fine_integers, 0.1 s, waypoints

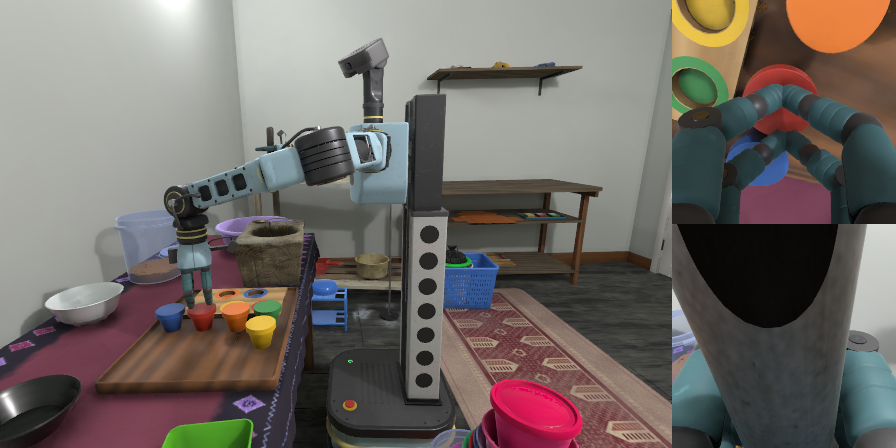R 525 -321 1077, 95 31 -5, 31 -95 0, 0, tips 19 12 115, 19 -17 84, -19 -20 80, -19 10 103. L 456 439 783, 0 0 -100, -40 92 0, 0, tips 19 3 129, 19 -6 130, -19 -3 130, -19 6 130. Base. Camera 118 1118 1106, 5 -97 -22, -100 -5 -2
52500,-32147,107684,-21065,-3366,-20036,0,1857,1246,11452,1857,-1689,8375,-1857,-2032,8031,-1857,1038,10288,45635,43885,78265,6335,-30752,-39,0,1851,349,12942,1857,-552,12981,-1857,-296,12998,-1857,606,12995,0,0,0

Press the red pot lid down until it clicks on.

52376,-32093,107924,-21243,-3457,-19845,0,1857,2553,10331,1857,-2096,8473,-1857,-2232,8531,-1857,1742,9242,45540,43861,78699,6388,-30741,-30,0,1865,-2281,11066,1857,3236,9785,-1857,3475,9617,-1857,-3308,9719,-29,-4,3
